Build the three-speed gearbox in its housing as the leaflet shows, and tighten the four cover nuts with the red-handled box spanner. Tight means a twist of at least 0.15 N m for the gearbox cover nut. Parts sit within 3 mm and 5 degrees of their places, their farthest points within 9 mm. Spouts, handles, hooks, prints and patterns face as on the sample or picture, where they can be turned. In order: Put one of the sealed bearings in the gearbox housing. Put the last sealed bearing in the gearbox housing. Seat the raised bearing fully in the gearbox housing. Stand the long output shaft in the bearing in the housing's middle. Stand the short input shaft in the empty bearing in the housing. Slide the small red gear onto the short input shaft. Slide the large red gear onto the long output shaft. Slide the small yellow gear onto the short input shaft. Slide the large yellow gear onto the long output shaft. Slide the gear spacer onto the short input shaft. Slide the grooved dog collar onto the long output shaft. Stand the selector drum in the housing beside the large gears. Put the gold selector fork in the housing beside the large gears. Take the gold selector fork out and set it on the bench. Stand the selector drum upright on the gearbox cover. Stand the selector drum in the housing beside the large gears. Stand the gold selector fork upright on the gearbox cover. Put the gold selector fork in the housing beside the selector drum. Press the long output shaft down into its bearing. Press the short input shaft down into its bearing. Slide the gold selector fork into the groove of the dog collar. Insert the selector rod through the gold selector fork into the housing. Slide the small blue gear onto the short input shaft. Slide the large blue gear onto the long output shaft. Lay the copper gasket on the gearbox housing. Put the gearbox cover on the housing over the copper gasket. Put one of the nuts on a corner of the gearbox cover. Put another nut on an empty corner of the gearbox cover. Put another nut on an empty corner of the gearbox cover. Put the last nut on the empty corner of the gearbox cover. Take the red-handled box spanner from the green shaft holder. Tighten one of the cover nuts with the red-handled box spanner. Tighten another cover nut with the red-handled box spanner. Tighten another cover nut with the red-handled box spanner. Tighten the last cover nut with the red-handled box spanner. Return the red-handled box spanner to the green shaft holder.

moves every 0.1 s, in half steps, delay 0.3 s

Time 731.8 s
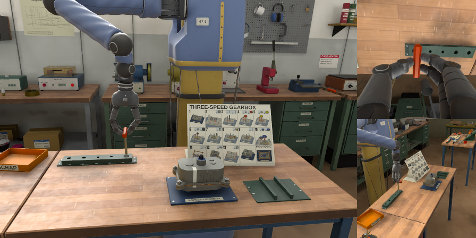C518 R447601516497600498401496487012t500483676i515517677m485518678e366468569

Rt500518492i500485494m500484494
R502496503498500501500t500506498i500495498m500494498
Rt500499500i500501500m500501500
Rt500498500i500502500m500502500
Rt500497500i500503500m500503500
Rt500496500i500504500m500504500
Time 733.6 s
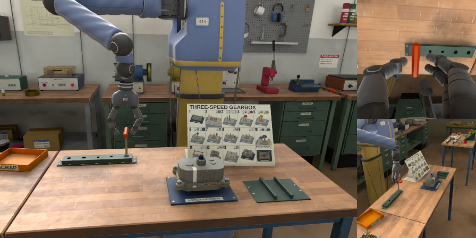C518 R447601516496600497401496487044t500466677i515533678m485533678e366468569

R502470503
R502440503
R504412502
R504396502e486462523
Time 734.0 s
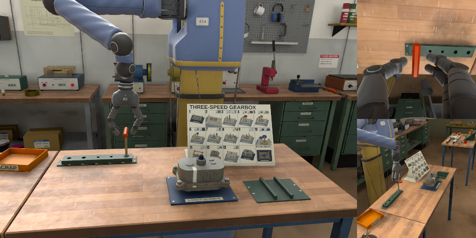C518 R447600516496600497401496487044t500466677i515533678m485533678e366467569

R504398502
R504426502
R503462501
R501484502
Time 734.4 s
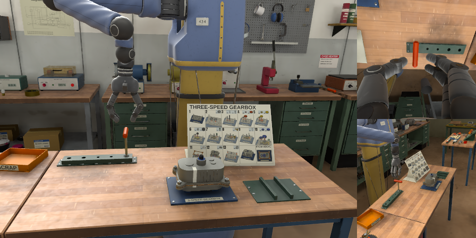C518 R447584516497600496401496487044t500466677i515533678m485533678e364461573

R503494501
hold
hold
hold
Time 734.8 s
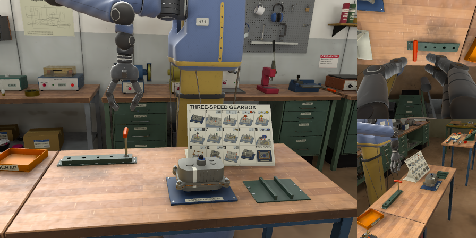C518 R447573516496600497401496487044t500466677i515533678m485533678e363458575

R502496503
R502494503
R504492502
hold
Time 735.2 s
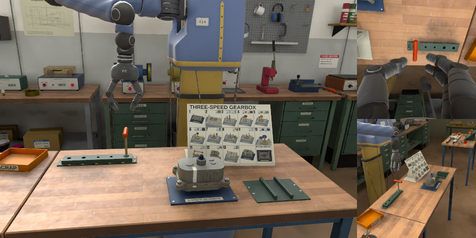C518 R447573516496600497401496487044t500466677i515533678m485533678e363458575

hold
hold
hold
hold
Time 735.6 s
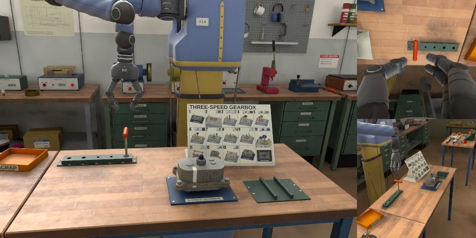C518 R447573516496600497401496487044t500466677i515533678m485533678e363458575

hold
hold
hold
hold
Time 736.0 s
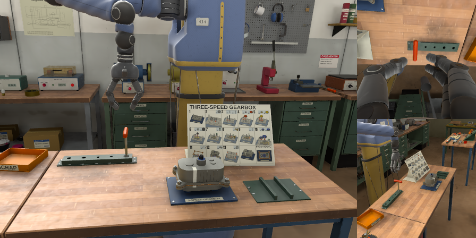C518 R447573516496600497401496487044t500466677i515533678m485533678e363458575

hold
hold
hold
hold
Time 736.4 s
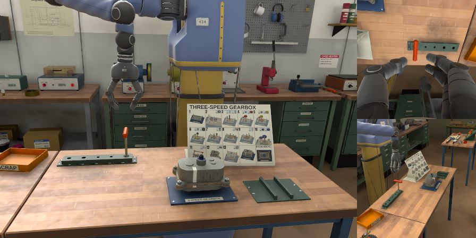C518 R447573516496600497401496487044t500466677i515533678m485533678e363458575

done
